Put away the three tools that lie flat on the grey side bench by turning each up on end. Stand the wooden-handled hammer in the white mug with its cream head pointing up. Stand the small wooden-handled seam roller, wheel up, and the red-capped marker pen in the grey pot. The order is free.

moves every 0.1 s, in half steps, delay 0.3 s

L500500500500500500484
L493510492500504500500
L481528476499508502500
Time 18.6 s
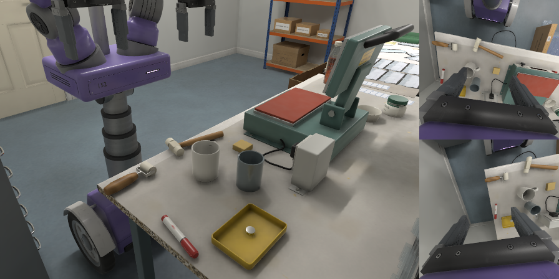C531 R449538394500600500567500574094e401471451 L492546471500600500567500574094e473465539

L469542464496518503500
L466548457494528503500
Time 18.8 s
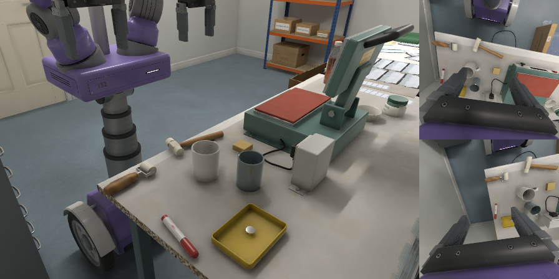C531 R449538394500600500567500574094e401471451 L492547470500600500568500573085e473465539

L464550456493536505500
L465550459493538505500
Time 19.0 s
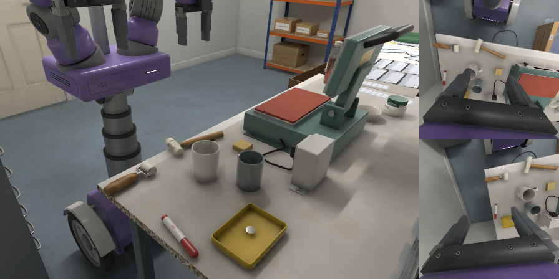C531 R449538394500600500567500574094e401471451 L489551466499600499572502569078e473467535

L465548459492538503500
L465548459492538503500
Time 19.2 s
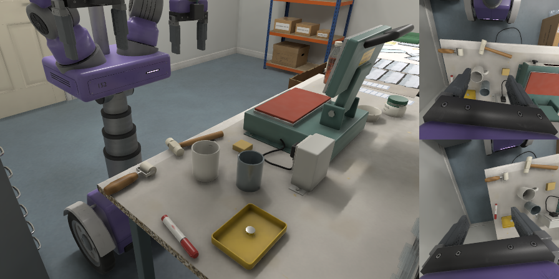C531 R449538394500600500567500574094e401471451 L485557462497600497580505559078e475469531

L465548459491538504500
L468548458489538503500
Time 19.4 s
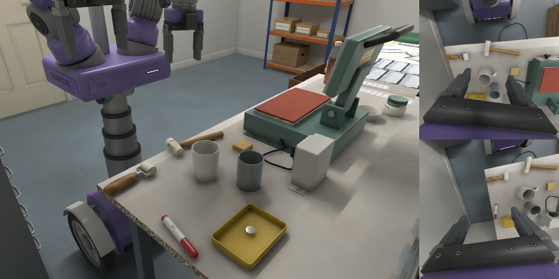C531 R449538394500600500567500574094e401471451 L481562457495600494588507547078e476471527

L468548458490538502500
L467550460490538502500
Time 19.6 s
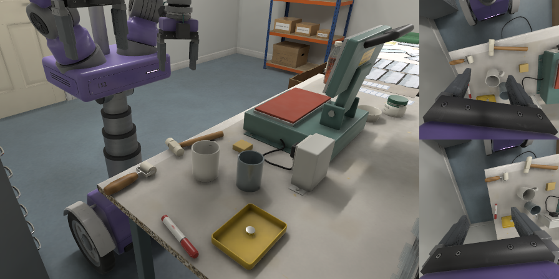C531 R449538394500600500567500574094e401471451 L477567453493599492594510534078e477474523

L468552463488538501500
L469552464488536501500
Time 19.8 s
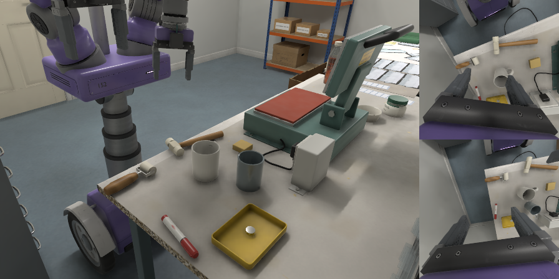C531 R449538394500600500567500574094e401471451 L474572448491599490597511520078e478477519

L469552464488536501500
L470554462488538501500
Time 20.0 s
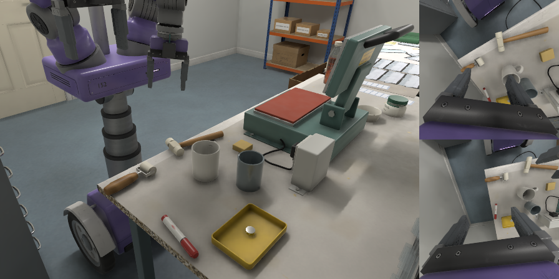C531 R449538394500600500567500574094e401471451 L471578444489599488599512505078e479481515

L471556464488538501500
L474558468487536500500
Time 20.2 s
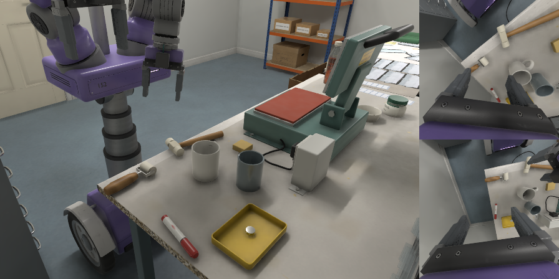C531 R449538394500600500567500574094e401471451 L467583440487598485599512492078e480485511

L475558471485536499500
L476560472486536497500
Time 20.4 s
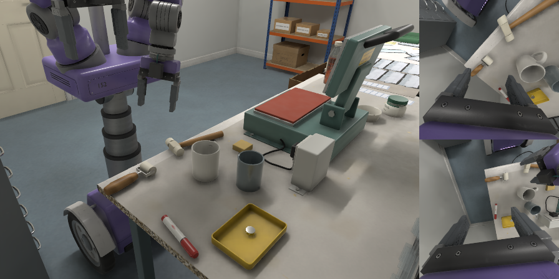C531 R449538394500600500567500574094e401471451 L464590436484597484597512477078e481490507

L479562475488536498500
L482566479486536497500
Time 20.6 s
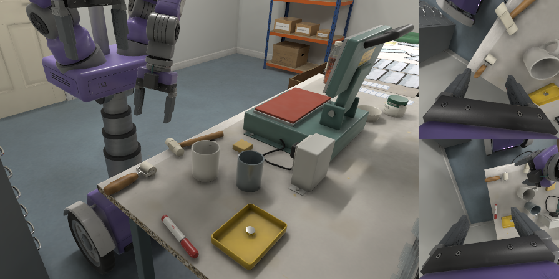C531 R449538394500600500567500574094e401471451 L461596433482596481593510464078e482495504

L487566482486532497500
L488566485488528498500
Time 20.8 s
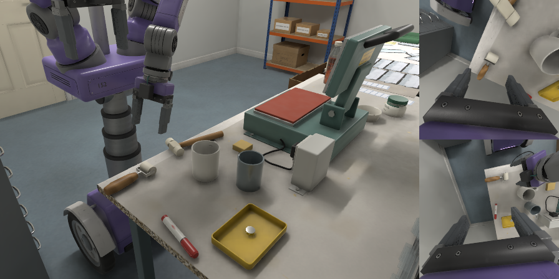C531 R449538394500600500567500574094e401471451 L459603431480596479587507451078e483501501

L490554488492520498500
L493538492496510500500
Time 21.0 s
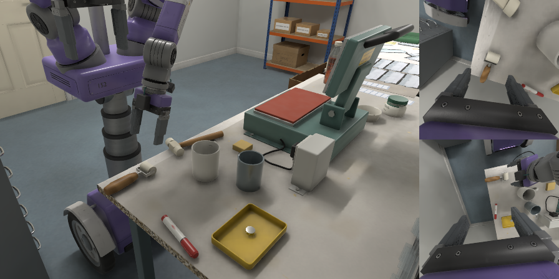C531 R449538394500600500567500574094e401471451 L457610428479595476580503440078e484507499

L496520495
L498510499
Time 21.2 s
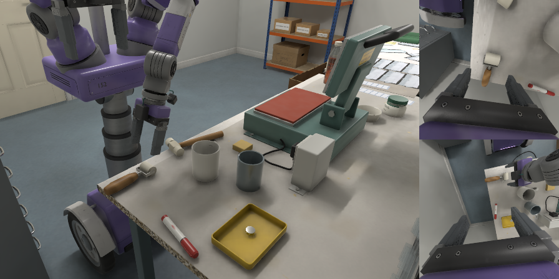C531 R449538394500600500567500574094e401471451 L456616427477594475575501434078e485512497

hold
hold
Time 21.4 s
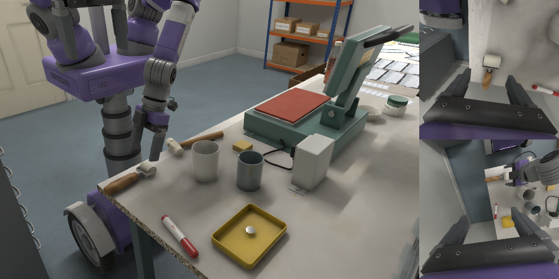C531 R449538394500600500567500574094e401471451 L456619427477594475574500433078e485515496

L500502500
L501518498
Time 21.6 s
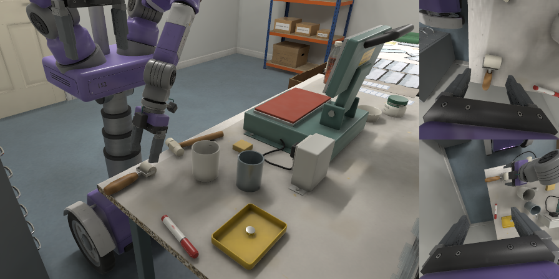C531 R449538394500600500567500574094e401471451 L456619426477594475574500433078e485515496

L501538498
L501552498
L499552497
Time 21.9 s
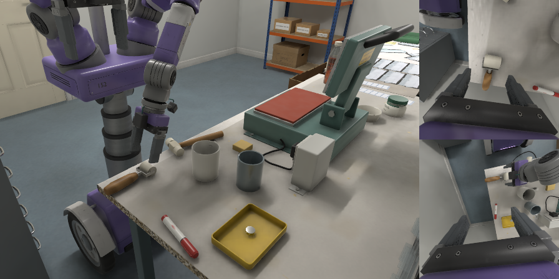C531 R449538394500600500567500574094e401471451 L456619426477594475574500433078e484516496

L499542497
L498528499500500500460
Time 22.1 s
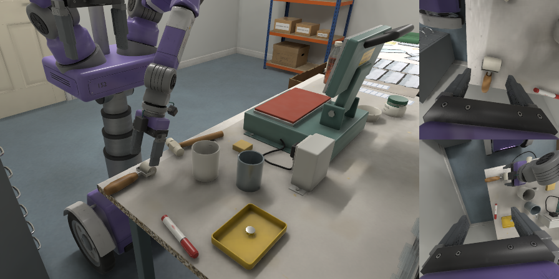C531 R449538394500600500567500574094e401471451 L456624426477594475574501433078e484520494

L498516499500500500460
L501506498498500499460
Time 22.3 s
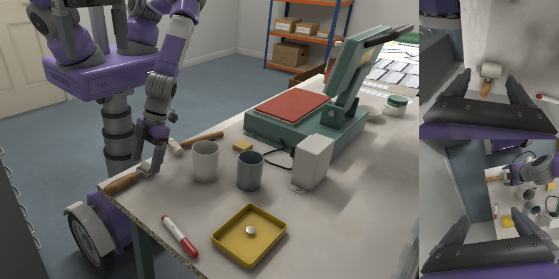C531 R449538394500600500567500574094e401471451 L456630426477594475574501433078e484524493

L500502500500500500460
L500500500500500500460
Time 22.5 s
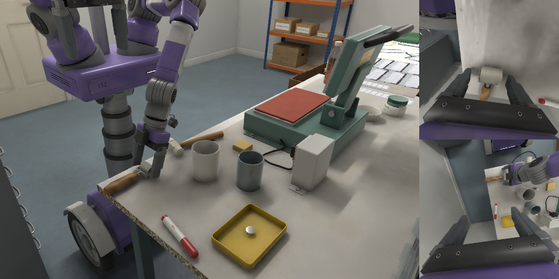C531 R449538394500600500567500574094e401471451 L456632426477594475574501433077e483525493

L500500500500500500490
L500500500500500500490
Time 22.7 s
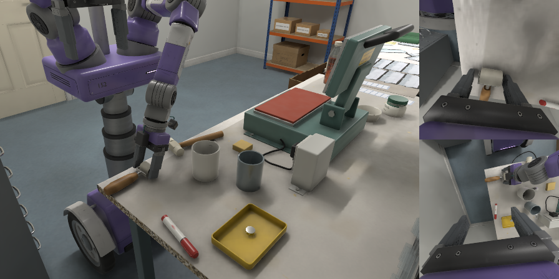C531 R449538394500600500567500574094e401471451 L456633426477594474574500433049e483526493

L500500500500500500490
hold
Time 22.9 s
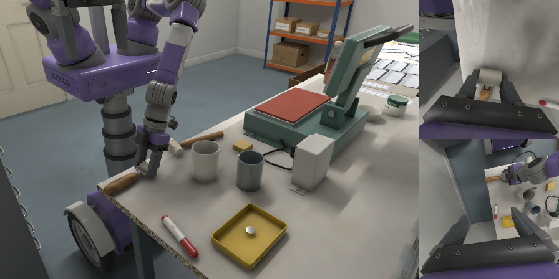C531 R449538394500600500567500574094e401471451 L456633426477594475574500433048e483526493

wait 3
L500480500
L503460499499502497500
L513440498499506488500
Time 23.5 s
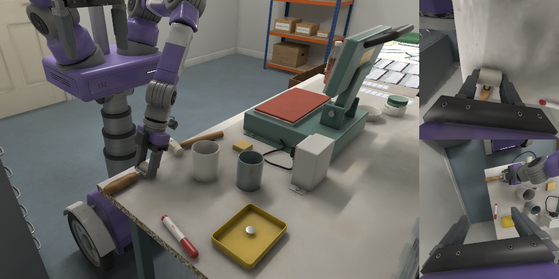C531 R449538394500600500567500574094e401471451 L456633426477594475574500433047e483525493

L523432499500512479500
L534430495498516474500
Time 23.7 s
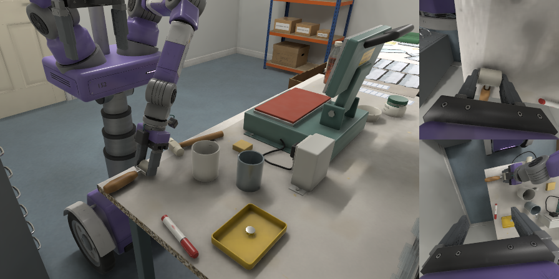C531 R449538394500600500567500574094e401471451 L456629425478594474574499433047e483522493

L542436493498516470500
L553442494499518468500
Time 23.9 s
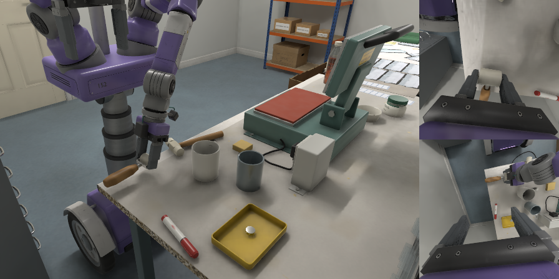C531 R449538394500600500567500574094e401471451 L458622425483595475571494430047e481515494

L558442492499518468500
L565444492501518469500
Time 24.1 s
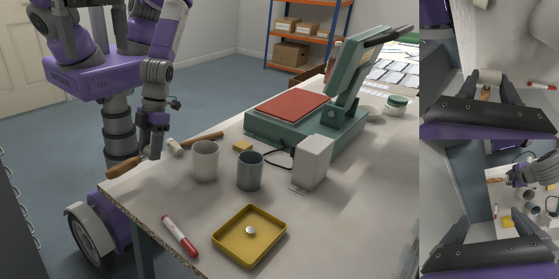C531 R449538394500600500567500574094e401471451 L463615425492597475565486426047e478508494

L568446491503518468500
L571448490503518468500
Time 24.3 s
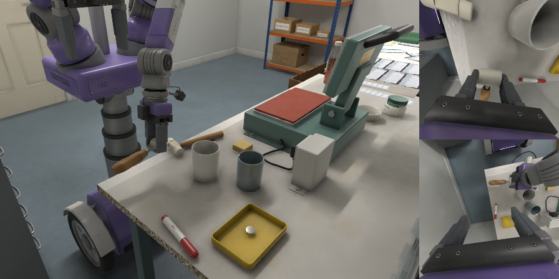C531 R449538394500600500567500574094e401471451 L469609424502597475558478421047e476503495

L570450492503518468500
L571450490503516468500
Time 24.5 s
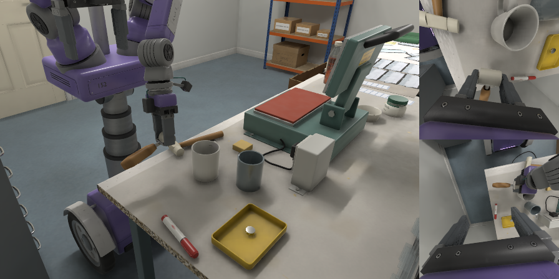C531 R449538394500600500567500574094e401471451 L476603423512596476549473417047e474500496

L568454491505516469500
L570456492508516468500e499496502
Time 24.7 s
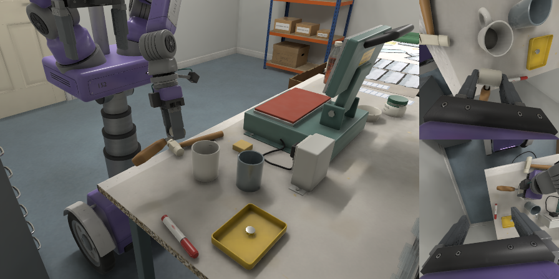C531 R449538394500600500567500574094e401471451 L484597422522595476540469414047e473498497

L570460492508516468500e498498499
L570462492508516468500
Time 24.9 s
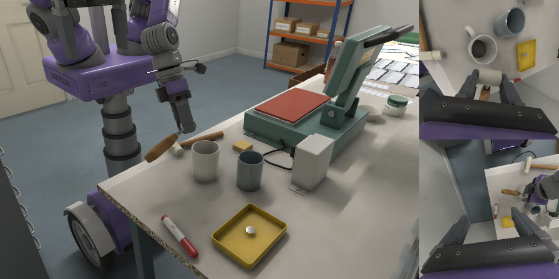C531 R449538394500600500567500574094e401471451 L491593421531592476531466411047e472497497

L568464491510516469500
L568468491511516470500
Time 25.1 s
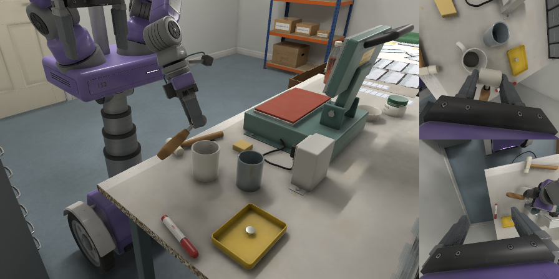C531 R449538394500600500567500574094e401471451 L499588420540588477522466409047e472496497

L570472492512514468500
L570474492512514468500
